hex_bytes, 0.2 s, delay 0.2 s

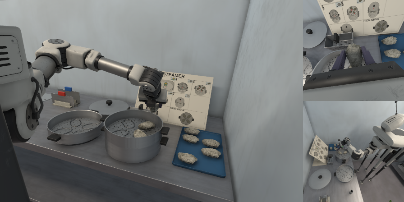R 30 310 744, 11 70 71, 99 -1 -15, 48. Base. Camera 483, 2 37 93, 100 -6 0

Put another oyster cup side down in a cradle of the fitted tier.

7DE6318349B27FF634A77800800800
